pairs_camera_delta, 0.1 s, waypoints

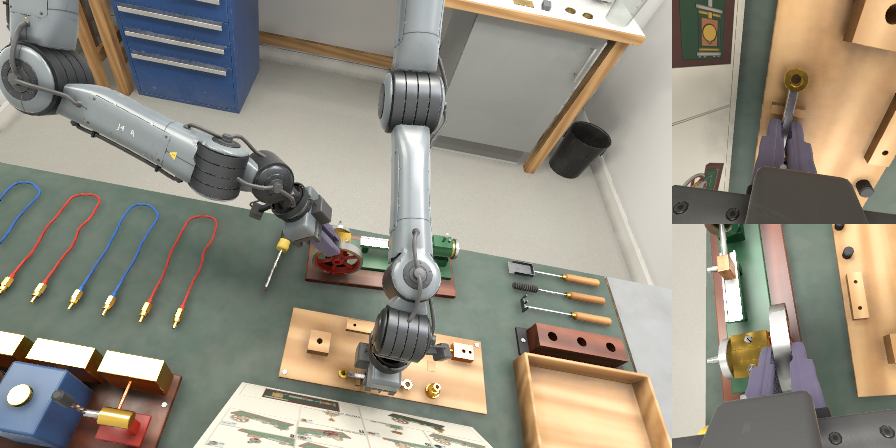R -9 40 789, 48 56 67, -6 79 -61, 16. L 66 280 741, -13 60 79, 13 -78 61, 7. Base. Camera 768, 13 -60 -79

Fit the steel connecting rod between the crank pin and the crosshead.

R: position x=+1 y=+0 z=+0 rotation rx=+0.1 ry=+0.9 rz=-0.2 grip=-10 | L: position x=+6 y=-29 z=-30 rotation rx=-0.2 ry=+0.4 rz=-0.4 grip=-7 | base forward=+0 left=+0 turn_left=+0.0
